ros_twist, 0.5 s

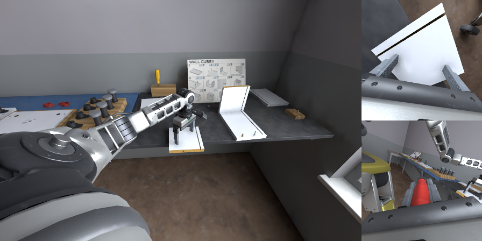R 179 40 892, -35 93 9, 80 25 54, 27. L 491 433 830, 0 0 -100, -99 -12 0, 109. Base. Head 46 35. Camera 99 61 1299, 57 58 -58, 71 -70 0

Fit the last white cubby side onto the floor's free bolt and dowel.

right_twist: {linear: {x: 0.000, y: 0.000, z: 0.000}, angular: {x: 0.00, y: 0.00, z: 0.00}}
right_gripper: {position: 0.017}
left_twist: {linear: {x: -0.026, y: 0.000, z: 0.128}, angular: {x: -0.02, y: -0.07, z: -0.19}}
left_gripper: {position: 0.110}
cmd_vel: {linear: {x: 0.000, y: 0.000}, angular: {z: 0.000}}
head: {pan: 0.00, tilt: 0.00}
